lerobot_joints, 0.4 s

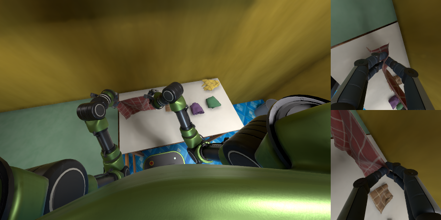R joints -23 2 134 27 -111 44, 495 2 284, 75 31 -58, 65 -44 61, 0, tips 0 -5 147, 12 6 148, -12 7 148. L joints 4 -6 143 19 -76 151, 496 214 284, 44 3 -90, 81 -45 37, 0, tips 0 4 146, 12 -5 148, -12 -5 147. Torso joints 647. Base. Head -11 63. Camera 95 -11 853, 45 -9 -89, -19 -98 0
{"right_j1.pos": -22.6, "right_j2.pos": 2.0, "right_j3.pos": 134.2, "right_j4.pos": 27.1, "right_j5.pos": -111.0, "right_j6.pos": 44.5, "right_grip.pos": 0, "right_thumb_x.pos": 0.0, "right_thumb_y.pos": -5.2, "right_thumb_z.pos": 146.6, "right_index_x.pos": 11.5, "right_index_y.pos": 5.5, "right_index_z.pos": 148.1, "right_middle_x.pos": -11.5, "right_middle_y.pos": 7.1, "right_middle_z.pos": 147.6, "left_j1.pos": 3.7, "left_j2.pos": -5.6, "left_j3.pos": 143.0, "left_j4.pos": 19.1, "left_j5.pos": -76.3, "left_j6.pos": 151.1, "left_grip.pos": 0, "left_thumb_x.pos": 0.0, "left_thumb_y.pos": 4.5, "left_thumb_z.pos": 146.5, "left_index_x.pos": 11.5, "left_index_y.pos": -5.1, "left_index_z.pos": 148.1, "left_middle_x.pos": -11.5, "left_middle_y.pos": -5.0, "left_middle_z.pos": 146.7, "t1.pos": 647.4, "forward.pos": 0.0, "left.pos": 0.0, "turn_left.pos": 0.0, "pan.pos": -11.0, "tilt.pos": 62.9}

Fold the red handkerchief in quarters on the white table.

{"right_j1.pos": -22.6, "right_j2.pos": 1.9, "right_j3.pos": 134.1, "right_j4.pos": 27.0, "right_j5.pos": -111.0, "right_j6.pos": 44.4, "right_grip.pos": 0, "right_thumb_x.pos": 0.0, "right_thumb_y.pos": 8.4, "right_thumb_z.pos": 140.3, "right_index_x.pos": 11.5, "right_index_y.pos": -5.6, "right_index_z.pos": 143.1, "right_middle_x.pos": -11.5, "right_middle_y.pos": -3.1, "right_middle_z.pos": 143.0, "left_j1.pos": 3.7, "left_j2.pos": -5.6, "left_j3.pos": 143.0, "left_j4.pos": 19.0, "left_j5.pos": -76.3, "left_j6.pos": 151.2, "left_grip.pos": 0, "left_thumb_x.pos": 0.0, "left_thumb_y.pos": -9.4, "left_thumb_z.pos": 139.6, "left_index_x.pos": 11.5, "left_index_y.pos": 7.5, "left_index_z.pos": 142.6, "left_middle_x.pos": -11.5, "left_middle_y.pos": 4.1, "left_middle_z.pos": 142.8, "t1.pos": 647.4, "forward.pos": 0.0, "left.pos": 0.0, "turn_left.pos": 0.0, "pan.pos": -11.1, "tilt.pos": 62.9}
